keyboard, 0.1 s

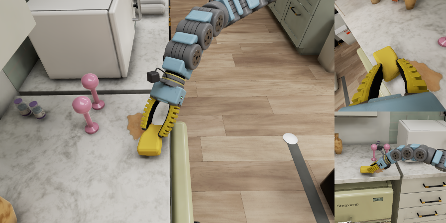R -47 504 384, -37 63 -68, -88 0 48, 35. Base. Camera 1394, -2 74 67, 100 2 0

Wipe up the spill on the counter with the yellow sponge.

> x3
